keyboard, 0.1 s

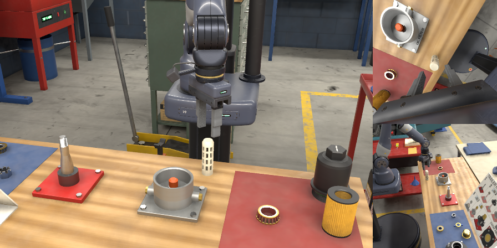R 52 413 856, 0 100 -1, -50 1 87, 52. Base. Camera 540, 0 43 90, 100 0 0

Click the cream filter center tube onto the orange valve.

> f9
